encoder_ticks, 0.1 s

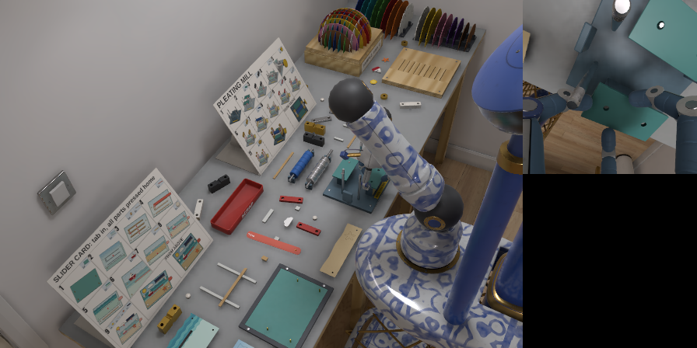R joints -10 40 -59 134 59 40 -5, 303 -211 78, -1 0 -100, 1 -100 0, 49, tips 0 -31 136, 30 15 138, -30 15 137. Torso joints 579. Base. Camera -65 815 1290, 42 -54 -73, -84 -53 -9
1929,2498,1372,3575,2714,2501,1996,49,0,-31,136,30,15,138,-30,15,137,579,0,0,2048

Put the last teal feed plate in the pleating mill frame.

1932,2498,1376,3576,2722,2493,1990,34,0,-31,135,24,14,136,-24,14,135,579,0,0,2048
